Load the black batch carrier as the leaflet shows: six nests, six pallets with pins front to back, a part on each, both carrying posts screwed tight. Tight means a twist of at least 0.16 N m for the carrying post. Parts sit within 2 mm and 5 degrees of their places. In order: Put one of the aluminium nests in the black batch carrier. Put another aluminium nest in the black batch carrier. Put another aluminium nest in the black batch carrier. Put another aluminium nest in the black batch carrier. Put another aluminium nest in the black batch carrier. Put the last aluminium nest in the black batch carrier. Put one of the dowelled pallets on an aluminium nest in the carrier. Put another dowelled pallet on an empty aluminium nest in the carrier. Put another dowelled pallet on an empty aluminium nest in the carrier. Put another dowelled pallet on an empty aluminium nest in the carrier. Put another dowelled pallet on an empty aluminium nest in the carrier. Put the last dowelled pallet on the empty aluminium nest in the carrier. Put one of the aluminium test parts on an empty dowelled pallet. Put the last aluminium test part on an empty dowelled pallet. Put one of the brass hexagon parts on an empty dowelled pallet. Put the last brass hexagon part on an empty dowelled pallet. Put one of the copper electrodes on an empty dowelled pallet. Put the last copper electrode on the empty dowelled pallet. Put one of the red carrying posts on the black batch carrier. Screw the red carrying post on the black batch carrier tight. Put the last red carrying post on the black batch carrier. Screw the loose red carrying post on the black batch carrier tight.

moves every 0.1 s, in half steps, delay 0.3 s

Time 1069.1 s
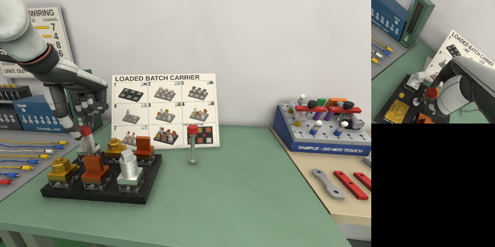C524 R430553357500600501517499598010t521544676i522590678m509562593r486558583l470558575e388473229

R503496499501536498500i504474491m500502498r500502499l500501499
R503496499501536498500
R504496500499538497500
R504496500499538497500t509529490r500501499
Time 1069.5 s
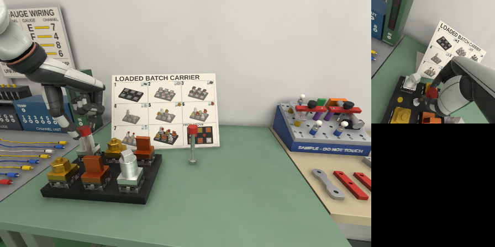C524 R430553358501600501540499592011t518544676i522590677m509562590r485559580l469559573e389473227

R504496500499536497500
R501500498500488500500t511529490i503475491
hold
hold
